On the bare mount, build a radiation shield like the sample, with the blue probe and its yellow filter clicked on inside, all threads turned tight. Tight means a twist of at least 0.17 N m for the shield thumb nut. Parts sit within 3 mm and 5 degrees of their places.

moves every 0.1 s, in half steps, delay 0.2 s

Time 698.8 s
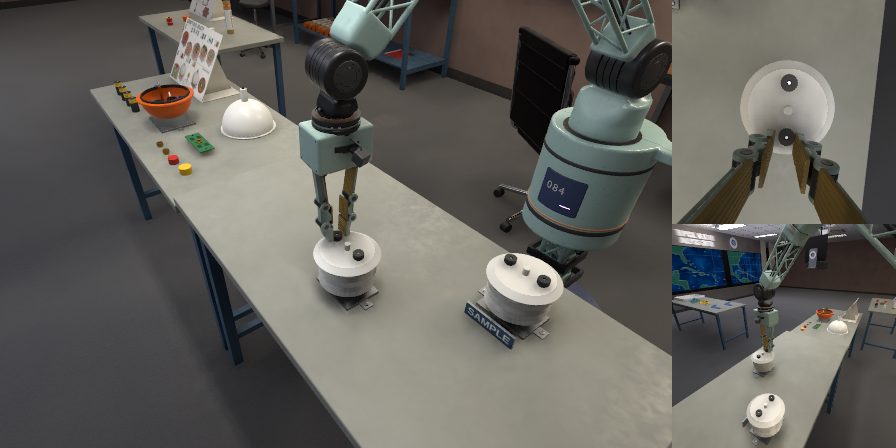C538 R497645437500600499413499450028e575480475

R528500458
R524500486
R504500526
R480500550
R470500544
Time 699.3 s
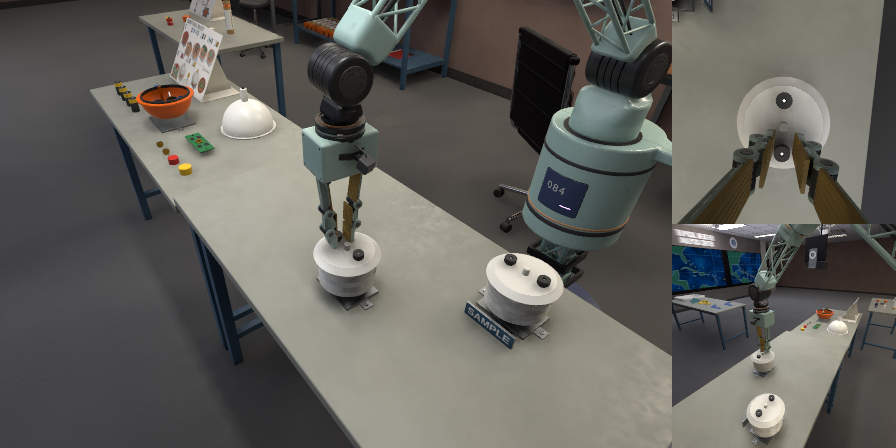C538 R502645430499600500413500450029e578479471

R476500516
R496500474
R520500450
R528500456
R526500484
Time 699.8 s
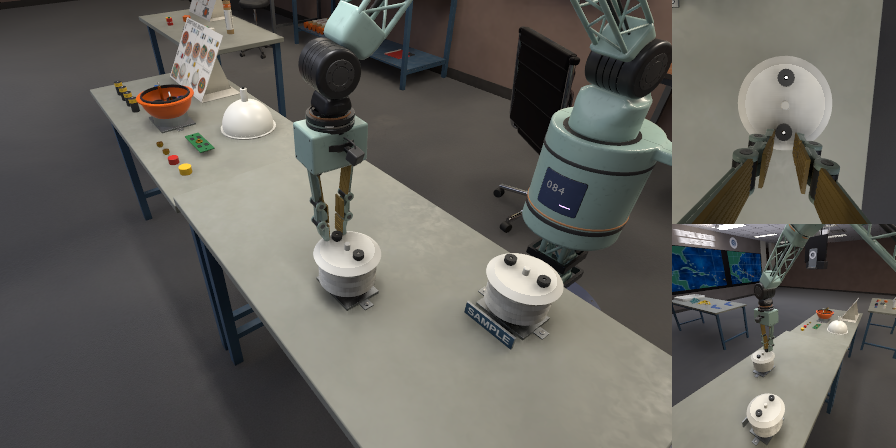C538 R499645433501600500413501450029e576481472

R504500524
R480500550
R470500544
R474500516
R496500476
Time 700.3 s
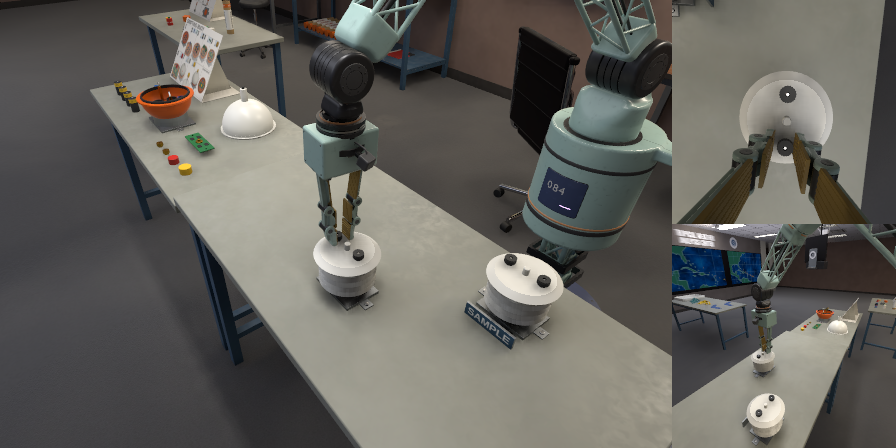C538 R498645436499600499413499450028e576479475

R520502450
R528500456
R526502482
R504500522
R480500548498502500500
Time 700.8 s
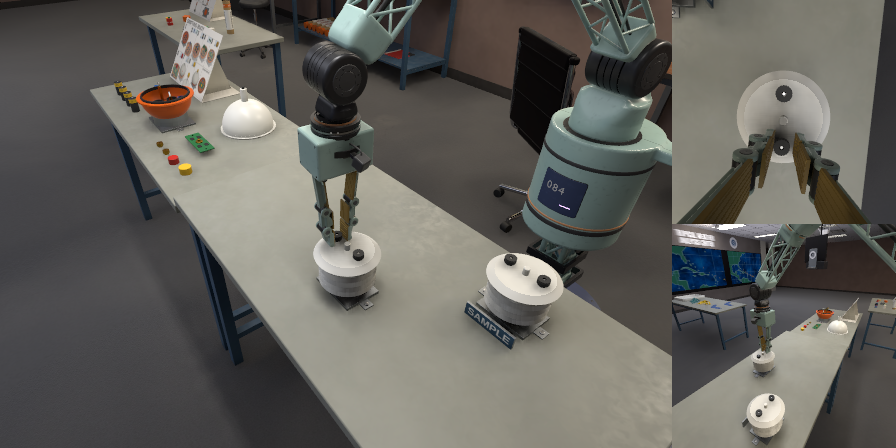C538 R501645430500600501413501450028e577480470

R482500536500510498500
R496502500500520498500
R504502482502518500500
R502502488
R500500498500502500500
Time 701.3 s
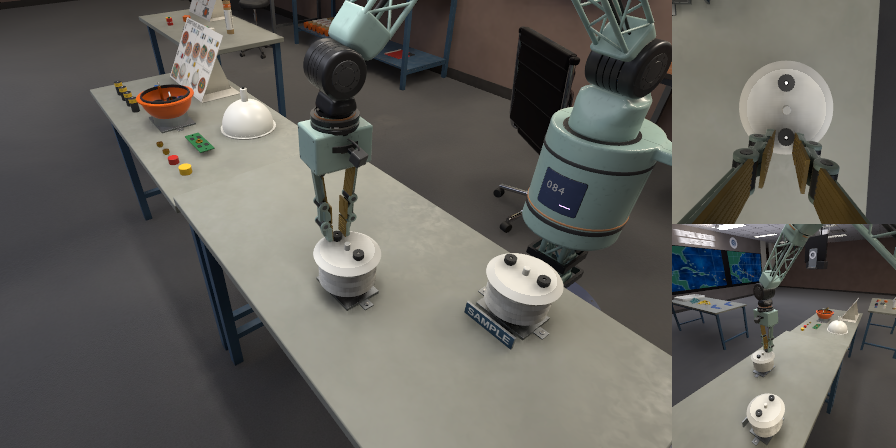C538 R499645433500600500409500459028e576480473

R500500500
hold
R500500500500500500472
hold
R500500500
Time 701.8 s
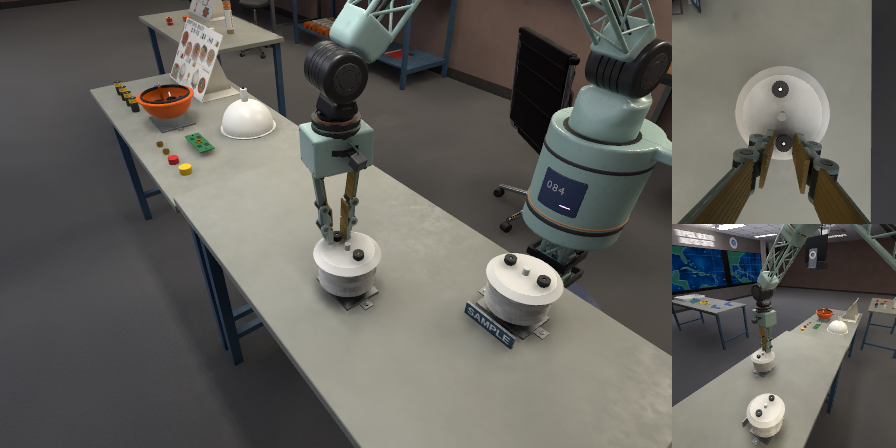C538 R499645433500600500409500460028e576480473

hold
hold
R500500500500510500500
R500500500500520500500
R500500500500498500500
